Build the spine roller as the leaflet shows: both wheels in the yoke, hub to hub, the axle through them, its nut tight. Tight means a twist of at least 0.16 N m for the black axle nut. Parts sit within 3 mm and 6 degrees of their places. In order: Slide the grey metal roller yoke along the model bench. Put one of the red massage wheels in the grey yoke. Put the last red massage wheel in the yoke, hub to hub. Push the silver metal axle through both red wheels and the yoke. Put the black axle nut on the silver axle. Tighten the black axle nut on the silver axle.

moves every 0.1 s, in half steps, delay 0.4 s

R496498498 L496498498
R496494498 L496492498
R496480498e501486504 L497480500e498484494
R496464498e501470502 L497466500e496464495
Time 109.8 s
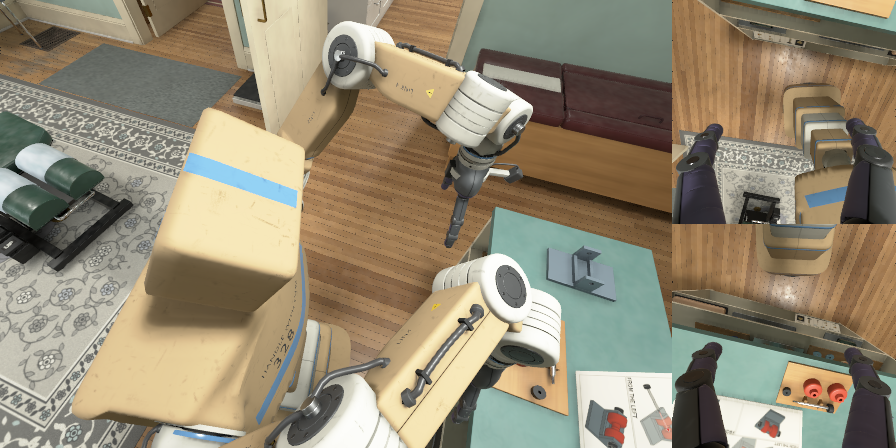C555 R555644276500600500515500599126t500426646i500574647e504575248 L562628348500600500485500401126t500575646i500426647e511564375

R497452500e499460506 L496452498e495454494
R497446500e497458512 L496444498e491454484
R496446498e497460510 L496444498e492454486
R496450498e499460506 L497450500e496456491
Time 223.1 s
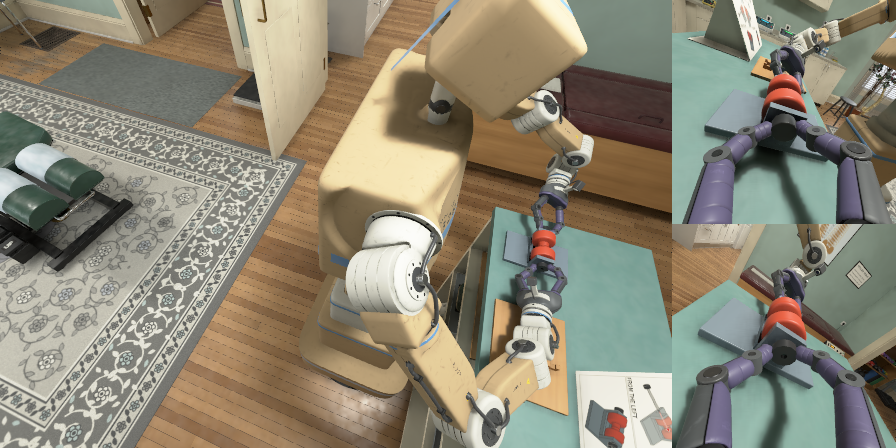C555 R642685343549519585580451465020t500481645i500518646e558651259 L656685375456521412412469537021t500519645i500482646e639630434

R500500497546498605500 L494498502454498395500
R500498497531498574500 L494496502468498425500
R499496498513500532500 L496496501485498466500
R496496498502500506500
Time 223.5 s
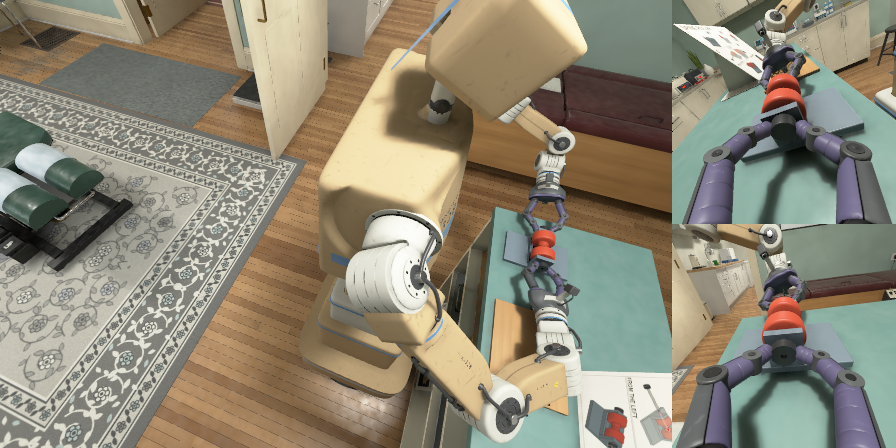C555 R642685343533521592589527462020t500481645i500518646e565648263 L656685375471520406418546535021t500519645i500482646e630637454

hold
hold
R494496499500500500500t500514495i500479491 L497496500499500498500t500486495i500522491
R494496499501500502500t500503499i500495499 L497496500498500497500t500497499i500505499
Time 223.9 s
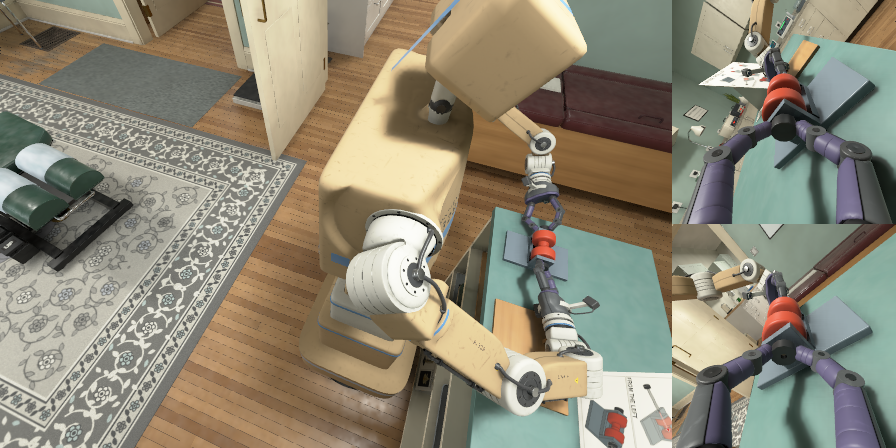C555 R642685343524516596568568472020t500481645i500518646e574643272 L655684376479513403446581523021t500519645i500482646e623641462

Rt500498500i500501500 L496496501499500498500t500502500i500499500
R496496501496500491500t500497500i500503500 L496496501504500509500t500503500i500497500
R496496501480500455500t500495500i500506500 L497496500520500545500t500505500i500494500
R493496500465500417500t500494500i500507500e453522452 L498496497534502581500t500505500i500494500
R492496499457502400500t500496500i500505500 L499494496543502600500
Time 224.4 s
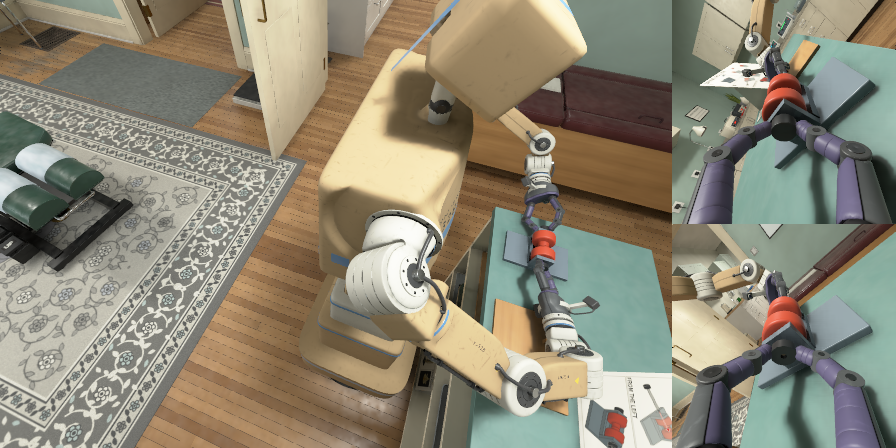C555 R642685343524516596568568472021t500481645i500518646e574643272 L656684376479512403446582522022t500520645i500481647e623641462

R492496499458502397500 L499494496545502603500
R493496500456502394500 L499494496546502605500e562450401
R494496502454502395500 L502496496547502607500
R494498502454502395500 L502496499548502604500
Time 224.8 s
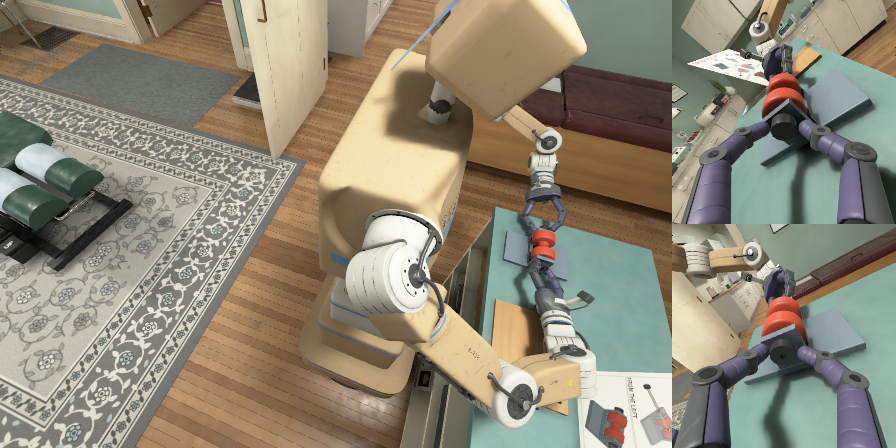C555 R642685343530521593585539464032t500475646i500523646e569646266 L655685376474517405424557531032t500525646i500476647e627639458

R493500500460500403500e480512497 L502494499543502594500
R494498499476500439500 L497494500528502559500
R497498500491500477500 L493496500511502522500
hold
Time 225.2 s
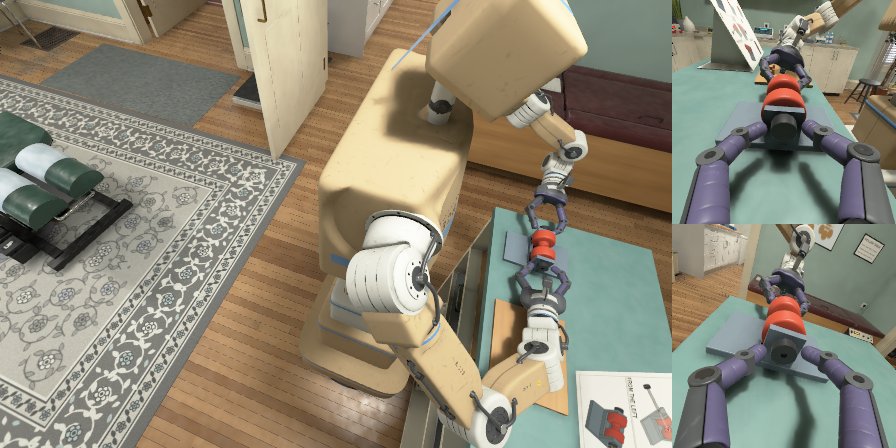C555 R642685343547520586583458464036t500473646i500526646e559650260 L656685375458520412410477538036t500527646i500474647e638631440

L494496499
Rt500505501i500495501 Lt500495501i500506500
R498496497t500511501i500489501 Lt500489501i500512500
Rt500511500 Lt500489500i500511500
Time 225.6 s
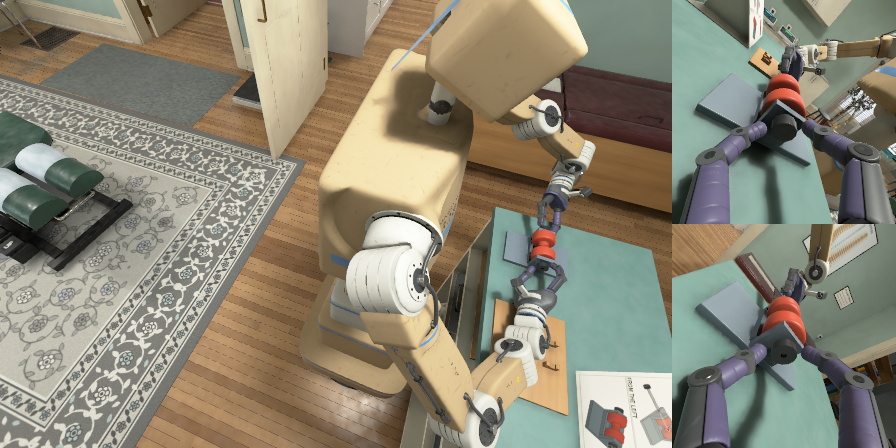C555 R641685343555513582554419476036t500473646i500526646e557652259 L656684376448517416432433529036t500527646i500474647e639632428

Rt500506498i500490497 Lt500494498i500510497
Rt500512494i500481491 Lt500488494i500520491
Rt500519491i500472486 Lt500480490i500531484
Rt500521491i500472486 Lt500479490
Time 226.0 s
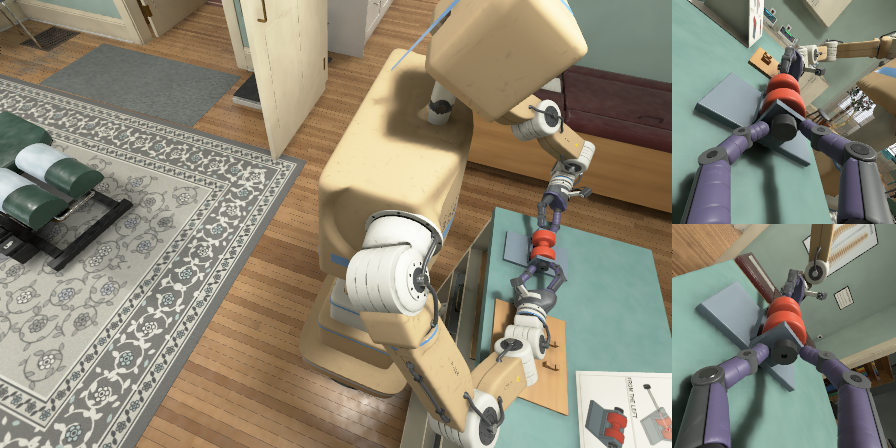C555 R641685343555513583554419476028t500478646i500522647e557652259 L656685375448516416432433529028t500523646i500478647e639632428

Rt500522490i500471485 Lt500478490i500532484
Ri500470485
hold
R496496498503500508500 L496494501497500492500
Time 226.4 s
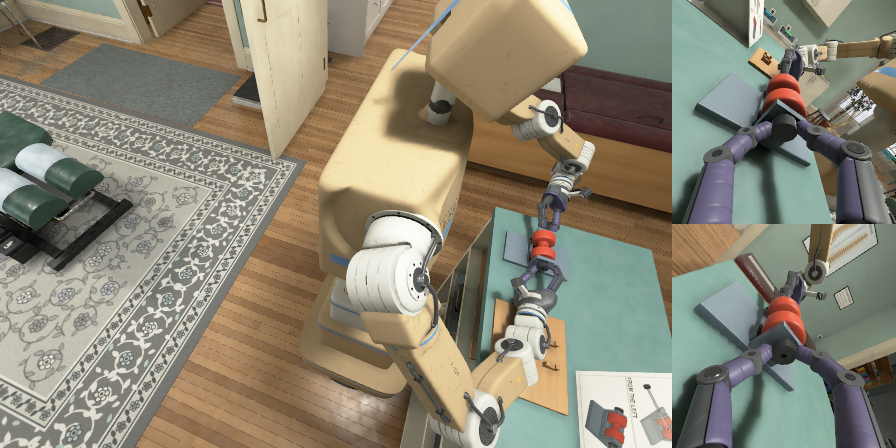C555 R642685343555513583554420476020t500481646i500518646e557652259 L656685375448516416432433529021t500520646i500482646e639632428

R498496497518500542500 L496494501481500457500
R500496497535500579500 L494494502464500420500
R500496497542500596500 L491496501457500403500
R500496497540500597500 L488496501457500403500e469526594
R500496497541500598500 L490496503457500400500e450538605
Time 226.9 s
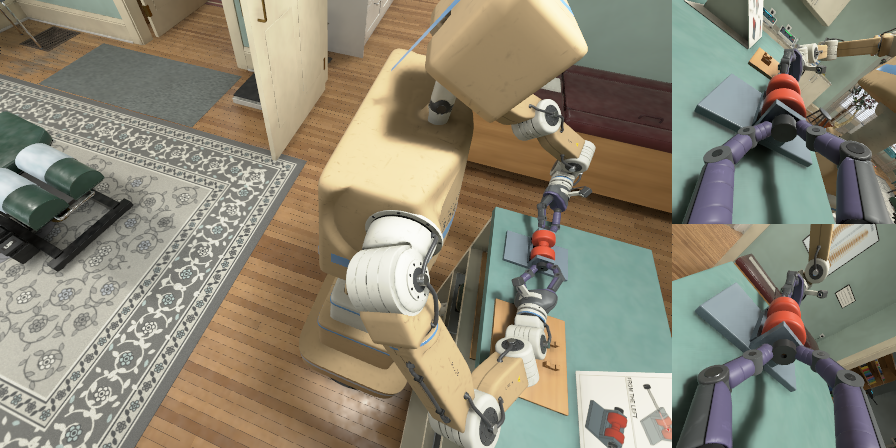C555 R641685343554514583559423474019t500482645i500518646e557652259 L656685375449517416428438531021t500519645i500482646e639632428

R500498497544498602500 L494496502458500397500e443536593
R500498497546498605500 L494496502457498396500
R500498497544500602500 L494498502456498398500
R499498496529500568500 L496498501470498431500
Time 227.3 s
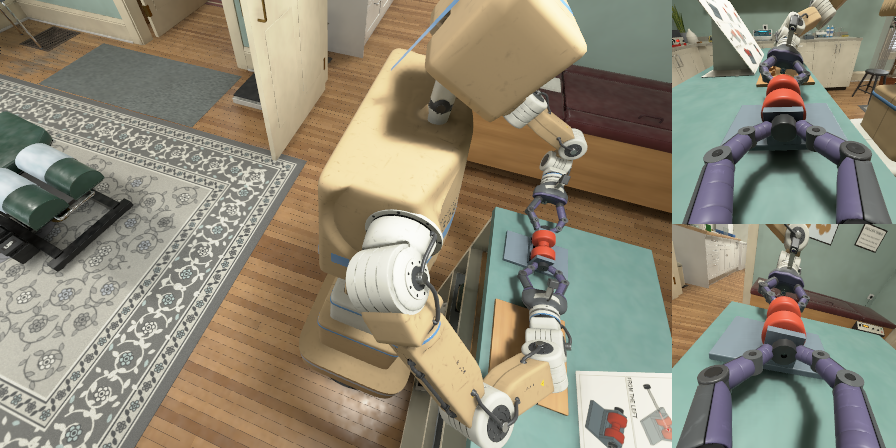C555 R642685343541522588591488461019t500482645i500518646e561650261 L656685375464521409408508539021t500519645i500482646e636633444

R498496497512500526500 L497496500486498471500
R496496498
hold
hold
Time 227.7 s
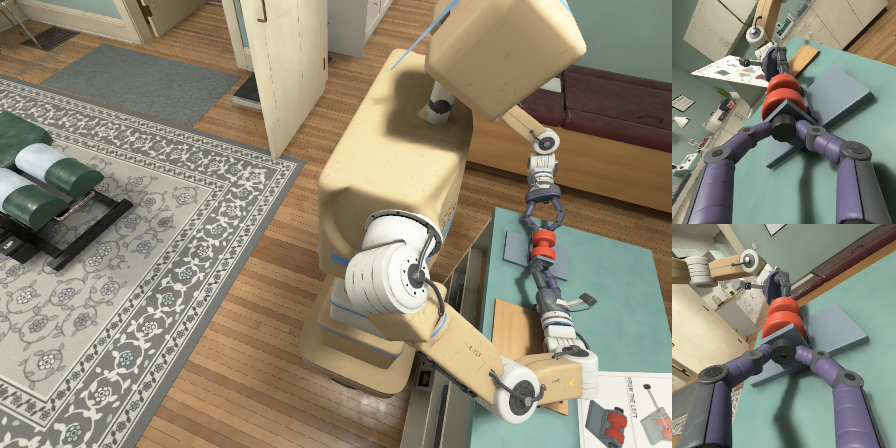C555 R642685343526517595572563469019t500482645i500518646e572645270 L655685376477514404441577525021t500519645i500482646e625640461

hold
R496496498500500500500t500513495i500481492 L496496501499500498500t500487495i500521492
R496496498501500502500t500502499i500496499 Lt500498499i500504499
Rt500498500i500502500 Lt500502500i500498500
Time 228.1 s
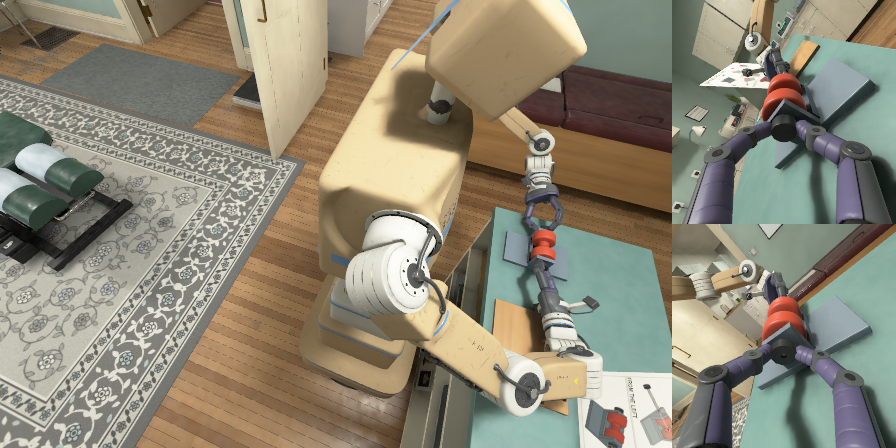C555 R642685343525516596568568471019t500482645i500518646e574644272 L656684376479513403446581522021t500519645i500482646e623641462

R494496499496500491500t500496500i500504500 L497496500503500508500t500503500i500496500
R494496499480500455500t500494500i500507500 L499496498520502545500t500505500i500493500
R493496500463500418500t500494500i500507500e456520453 L499494498537502582500t500506500i500494500
R493496500456500398500t500496500i500505500 L498494497545502600500t500503500
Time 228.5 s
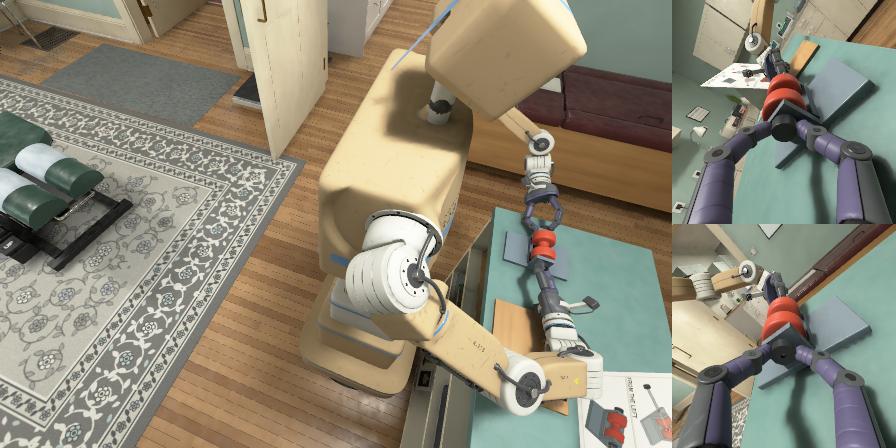C555 R642685343525516596567568471021t500480646i500518646e574644272 L655684376479512403447582522023t500521646i500481647e623641462

R491496501456500394500t500499500i500502500 L496496495546502605500
R493496500454500395500 L498496494546502605500e563456396
R493496500455502397500 L502494496546500605500
R493498500458502397500e472514488 L503494498547502602500
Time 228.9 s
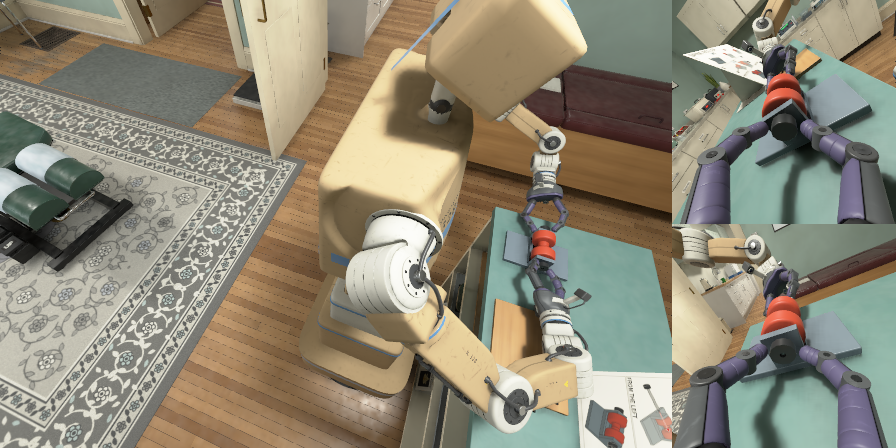C555 R642685343532522592588530462035t500474646i500525646e569646267 L656684376472519406420550534035t500527646i500475647e627639459

R493500500460500403500 L502494499543502594500
R496498501473500435500 L496494498529504561500
L493496497511502522500
hold
